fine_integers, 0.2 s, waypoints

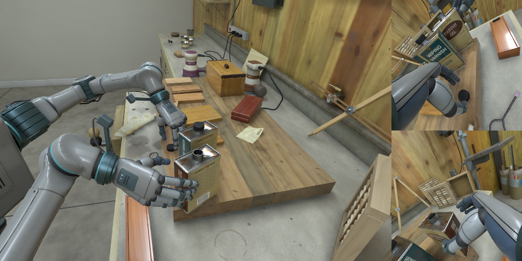R 559 133 199, 51 73 -45, 82 -57 0, 84, tips 15 -2 122, 21 97 121, 4 97 123, -12 98 120, -28 96 101. L 458 361 106, -1 0 -100, -88 47 1, 50, tips 14 -15 122, 24 -80 123, 6 -80 123, -8 -31 78, -18 -32 70. Camera 676 -215 557, -19 81 -55, 97 24 2
55871,13253,19898,-20623,-10818,-12738,8366,1497,-185,12169,2115,9684,12083,405,9677,12289,-1243,9783,11969,-2845,9605,10139,45768,36077,10607,16078,-26906,-58,5033,1443,-1478,12202,2367,-8005,12310,628,-8016,12283,-843,-3117,7835,-1836,-3204,7045

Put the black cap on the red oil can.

57326,15396,18464,-20805,-10956,-12501,8394,1501,-130,12219,2119,9672,12093,406,9692,12289,-1248,9784,11967,-2839,9703,10128,45832,36431,9207,16087,-26907,-44,5010,1442,-1498,12197,2365,-8025,12310,623,-8021,12280,-858,-3118,7753,-1803,-3227,7090
